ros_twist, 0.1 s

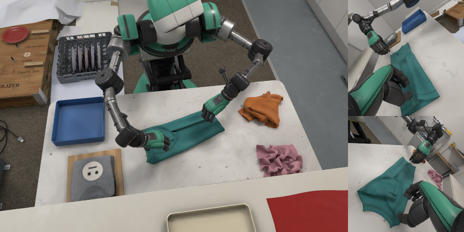R 683 -200 83, 1 0 -100, -19 98 0, 45, tips 15 17 124, 21 77 125, 4 77 125, -12 77 122, -28 79 109. L 580 80 70, 0 0 -100, -20 98 0, 16, tips 15 -31 124, 21 -62 126, 4 -62 126, -13 -62 122, -28 -64 110. Base. Camera 1168 -263 1093, -51 15 -85, 25 97 2

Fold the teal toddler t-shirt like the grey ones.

right_twist: {linear: {x: 0.009, y: 0.001, z: -0.002}, angular: {x: 0.00, y: 0.00, z: -0.04}}
right_gripper: {position: 0.043}
right_thumb: {thumb_x: 0.000, thumb_y: 0.034, thumb_z: 0.000}
right_index: {index_x: 0.000, index_y: -0.015, index_z: 0.000}
right_middle: {middle_x: 0.000, middle_y: 0.000, middle_z: 0.000}
right_ring: {ring_x: 0.005, ring_y: -0.016, ring_z: -0.005}
right_little: {little_x: 0.000, little_y: -0.010, little_z: 0.000}
left_twist: {linear: {x: -0.006, y: -0.072, z: 0.003}, angular: {x: 0.00, y: 0.00, z: 0.00}}
left_gripper: {position: 0.027}
left_thumb: {thumb_x: 0.000, thumb_y: 0.055, thumb_z: 0.000}
left_index: {index_x: 0.000, index_y: -0.055, index_z: 0.000}
left_middle: {middle_x: 0.000, middle_y: -0.054, middle_z: 0.000}
left_ring: {ring_x: 0.000, ring_y: -0.045, ring_z: 0.000}
left_little: {little_x: 0.005, little_y: -0.045, little_z: 0.000}
cmd_vel: {linear: {x: 0.000, y: 0.000}, angular: {z: 0.00}}
